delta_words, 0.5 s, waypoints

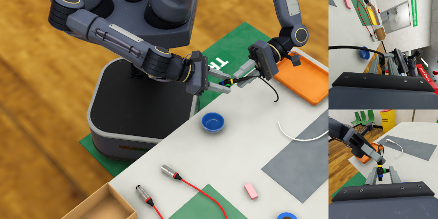R 131 1163 978, 88 47 1, -5 11 -99, 35. L 171 1153 985, -77 15 -62, -36 -91 22, 25. Camera 1284, -3 79 61, 100 4 0

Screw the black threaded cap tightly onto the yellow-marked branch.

R right 0 tipaway 0 close 16 L right 0 tipaway 48 ccw 20 tipright 5
